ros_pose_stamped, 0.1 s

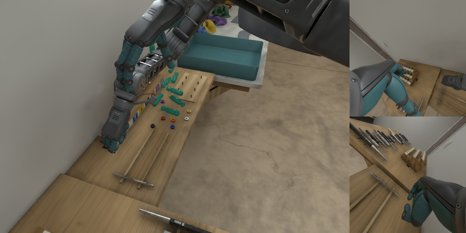R 564 -161 87, 9 -15 -99, 84 54 0, 4, tips 18 33 106, 18 61 108, 6 43 74, -10 41 66. L 514 -7 422, 0 0 -100, -100 0 0, 96, tips 15 12 123, 21 -106 124, 4 -106 125, -13 -107 122. Base. Camera 733 369 667, -46 -60 -65, -79 61 0
right_pose: {position: {x: 0.5639, y: -0.1609, z: 0.0871}, orientation: {x: 0.478, y: 0.874, z: -0.042, w: 0.076}}
right_gripper: {position: 0.0044}
right_thumb: {thumb_x: 0.0178, thumb_y: 0.0328, thumb_z: 0.1060}
right_index: {index_x: 0.0185, index_y: 0.0613, index_z: 0.1081}
right_middle: {middle_x: 0.0064, middle_y: 0.0432, middle_z: 0.0741}
right_ring: {ring_x: -0.0098, ring_y: 0.0406, ring_z: 0.0660}
left_pose: {position: {x: 0.5144, y: -0.0071, z: 0.4217}, orientation: {x: -0.707, y: 0.707, z: 0.000, w: 0.000}}
left_gripper: {position: 0.0960}
left_thumb: {thumb_x: 0.0151, thumb_y: 0.0120, thumb_z: 0.1231}
left_index: {index_x: 0.0211, index_y: -0.1057, index_z: 0.1242}
left_middle: {middle_x: 0.0040, middle_y: -0.1063, middle_z: 0.1253}
left_ring: {ring_x: -0.0125, ring_y: -0.1069, ring_z: 0.1216}
base: {forward: 0.0000, left: 0.0000, turn_left: 0.000}

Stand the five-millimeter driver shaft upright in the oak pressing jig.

right_pose: {position: {x: 0.5926, y: -0.1225, z: 0.0539}, orientation: {x: 0.479, y: 0.878, z: 0.000, w: 0.003}}
right_gripper: {position: 0.0048}
right_index: {index_x: 0.0185, index_y: 0.0611, index_z: 0.1084}
right_middle: {middle_x: 0.0064, middle_y: 0.0433, middle_z: 0.0735}
right_ring: {ring_x: -0.0098, ring_y: 0.0406, ring_z: 0.0661}
left_pose: {position: {x: 0.5145, y: -0.0068, z: 0.4218}, orientation: {x: -0.707, y: 0.707, z: 0.000, w: 0.000}}
base: {forward: 0.0000, left: -0.0001, turn_left: 0.000}
